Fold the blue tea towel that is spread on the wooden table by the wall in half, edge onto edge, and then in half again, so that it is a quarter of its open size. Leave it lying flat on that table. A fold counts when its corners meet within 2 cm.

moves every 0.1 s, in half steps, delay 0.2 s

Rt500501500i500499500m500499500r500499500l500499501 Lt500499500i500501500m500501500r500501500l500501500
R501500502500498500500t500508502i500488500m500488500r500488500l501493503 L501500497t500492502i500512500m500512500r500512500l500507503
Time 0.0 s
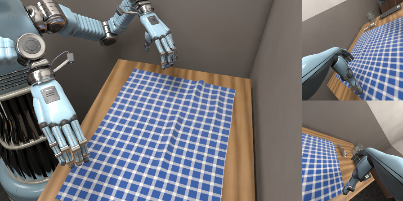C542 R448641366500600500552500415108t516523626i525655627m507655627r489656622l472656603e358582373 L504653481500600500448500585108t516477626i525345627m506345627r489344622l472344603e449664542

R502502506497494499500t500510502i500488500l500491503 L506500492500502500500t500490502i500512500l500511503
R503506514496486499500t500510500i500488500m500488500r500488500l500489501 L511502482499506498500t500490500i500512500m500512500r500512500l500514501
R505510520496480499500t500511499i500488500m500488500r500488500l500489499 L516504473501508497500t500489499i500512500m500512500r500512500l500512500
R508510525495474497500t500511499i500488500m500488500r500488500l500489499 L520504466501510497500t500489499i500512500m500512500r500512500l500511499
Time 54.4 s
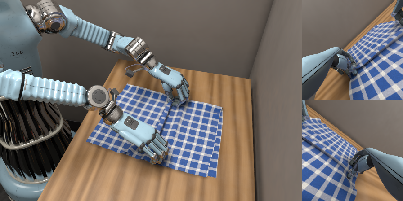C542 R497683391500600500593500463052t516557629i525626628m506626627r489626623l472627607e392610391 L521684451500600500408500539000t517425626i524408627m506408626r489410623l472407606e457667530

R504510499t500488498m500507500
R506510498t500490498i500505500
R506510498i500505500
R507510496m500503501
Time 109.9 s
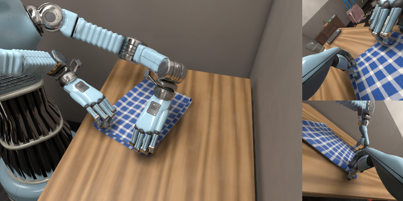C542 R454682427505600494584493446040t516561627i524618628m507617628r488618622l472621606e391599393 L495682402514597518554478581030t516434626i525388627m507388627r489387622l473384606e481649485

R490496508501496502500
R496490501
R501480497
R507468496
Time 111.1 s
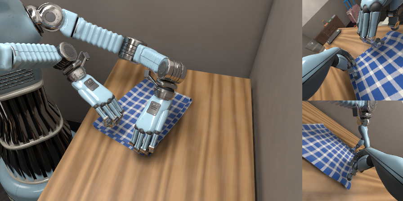C542 R463676421491599505583511446040t516561627i524618628m507617628r488618622l472621606e388595389 L495682402514597518554478581030t516434626i525388627m507387627r489387622l473384606e481649485

R506506494500500500500 L500502500m500500501
hold
hold
hold
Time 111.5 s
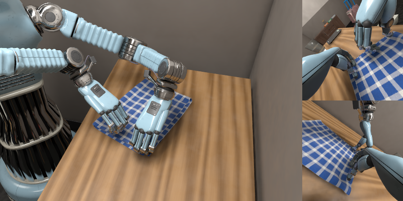C542 R465678419488599507583514446040t516561627i524618628m507617628r488618622l472621606e388596389 L495682402514597518554478581030t516434626i525388627m507387627r489387622l473384606e481649485

hold
R501510502495500504500
R501518502490500508500
R501518502 Li500499501
R500514500
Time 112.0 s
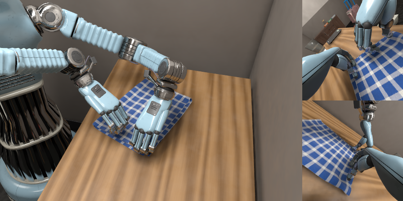C542 R465680419486599505583514445040t516561627i524618628m507617628r488618622l472621606e390597391 L495682402514597518554478581030t516434626i525388627m507388628r489387622l473384606e481649485

R500510500 Lm500500499
R502504499
R503502497
R505502496i501500500
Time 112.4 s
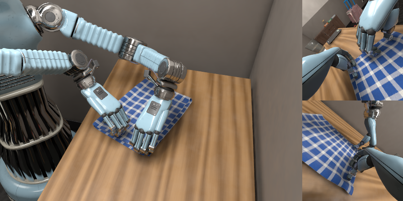C542 R466682419485599503582514445040t516561627i524617628m507617627r488618622l472621606e391598392 L495682402514597518554478581030t516434626i525388628m507388627r489387622l473384606e481649485

R507502496
R506500494
R506500494i500501500 Lm500500501
R506502494
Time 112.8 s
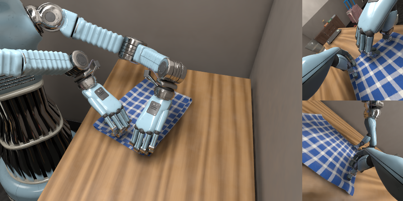C542 R467682418485599503582514445039t516561627i525616627m507617627r488618622l472621606e391598392 L495682402514597518554478581030t516434626i525388628m507388627r489387622l473384606e481649485

hold
hold
R500500500m500501500 Li500499500
Ri500502500
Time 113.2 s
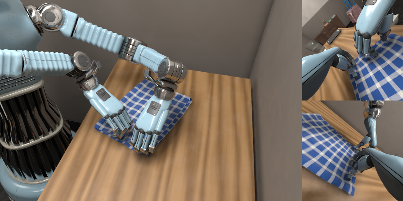C542 R468682418485599503582514445039t516561627i525616627m507617627r488618622l472621606e391599392 L495682402514597518554478581030t516434626i525388628m507388627r489387622l473384606e481649485

hold
R500504500m499501500
R500506500
L504504499
L507504496
L508502493
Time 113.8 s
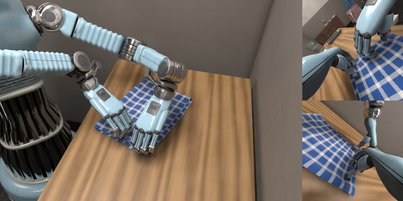C542 R468682418486599503582514445039t516561627i525617627m506617627r488618622l472621606e391599392 L496682402514597518554478581030t516434626i525388627m507388627r489387622l473384606e481649485

Rm501502501 L510502492
Ri500502501 L511504494
L507504496
Lm499499500
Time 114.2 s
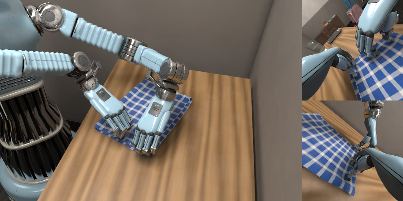C542 R468682418486599503582513445040t516561627i525617627m506617627r488618622l472621606e391599392 L498682401514597518554478581030t516434626i525388627m507388627r489387622l473384606e481648483

L502502499
Ri500501501 L500500500i500498500
L500498500m500499500
R500502500 L500492500
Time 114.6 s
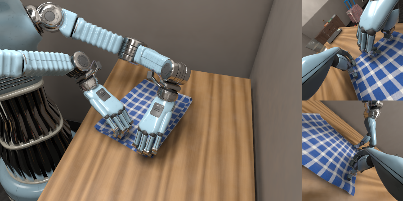C542 R468682418486599503582513445040t516561627i525617627m507617627r488618622l472621606e391599392 L498682400514597518554478581030t516434626i525388627m506388627r489387622l473384606e481648482

R498498501 L502484499m501499500
R498490501 L508476499496496501500i500500501m501500500
R497480499500498500500 L515470499493492504500i500501500
R492474494501498496500i500499500m500499500 L527470497490486508500m500501500
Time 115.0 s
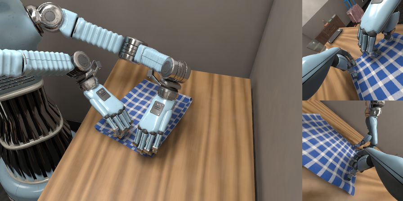C542 R468681418485599503582514445041t516561627i525618628m507618628r488618622l472621606e391598392 L499679400513598517553479582031t516434626i525386627m506387627r489387622l473384606e482647482

R483472489499496492500 L537472496487484511500
R477472482498494488500i500499499 L539478497487484511500i500501500
R476476481498492488500 L535482497487486506500
R480484484501494489500 L524488496491490503500
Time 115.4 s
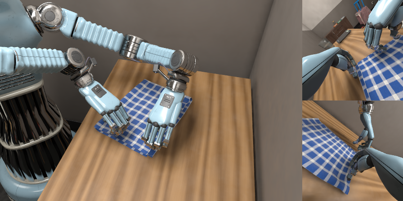C542 R465675415491600502585508448040t516561627i525617628m507618628r488618622l472621606e386594388 L506673399504599509545490589030t516434626i525387627m506388627r489387622l473384606e482645483

R483490489502496493500 L516496497496494501500
R491496492 L508498497
hold
R500500500500500500500
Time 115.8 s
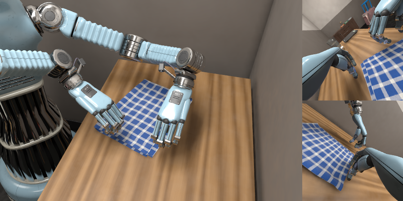C542 R462673412497600502587504451040t516561627i525617627m507618628r488618622l472621606e380593383 L510671398502600505540495591030t516434626i525388627m506388627r489387622l473384606e482645483

hold
R497498503
R491498511498500501500 L496500499
R482500521496500501500 L489502499501502497500
R469502534496498501500 L483504499503504497500
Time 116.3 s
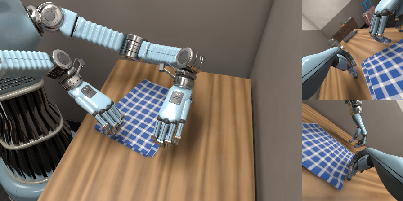C542 R462673413497600502587504451040t516561627i525617627m507618628r488618622l472621606e381593383 L510671398502600505540494591030t516434626i525388627m506388627r489387622l473384606e482645483

R458506544495496504500 L477504500504506494500
R457510546496494506500 L470506498504508494500
R464514542496496508500 L463510498506508494500
R475518527497498505500 L459516497508510491500
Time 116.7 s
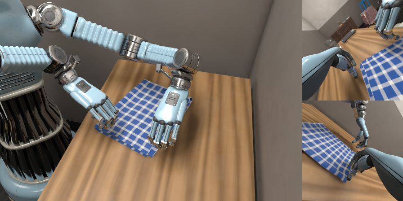C542 R454674421495600498588503452040t516561627i525617627m507618628r488618622l472621606e383592386 L506672398506600507543491590030t516434626i525388627m506388627r489387622l473384606e482646483

R488520515 L460518499507510489500
R499520503e508508506 L461518498506510492500
R505520496 L463520498506510492500
R508518493 L466518499506510494500
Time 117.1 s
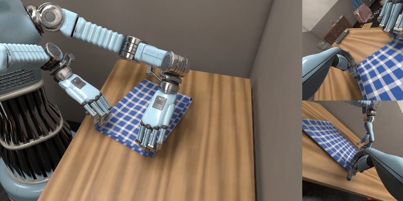C542 R450678426493600496588505454040t516561627i525617627m507618628r488618622l472621606e386593388 L497676398514598512548483586030t516434626i525388627m506388627r489387622l473384606e481648485

R508518493 L472516499504508494500
R507514496 L480512498503506495500
R503510497 L485508499
R502506499
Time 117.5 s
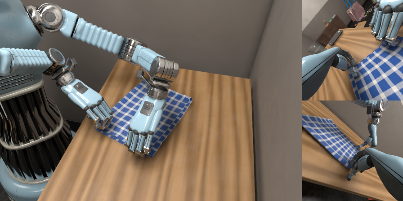C542 R452682424492600497588505454040t516561627i525617627m507618628r488618622l472621606e387596388 L491680397520597515553477582030t516434626i525388627m506388627r489387622l473384606e481650484

hold
hold
Rm500501500
L500502500
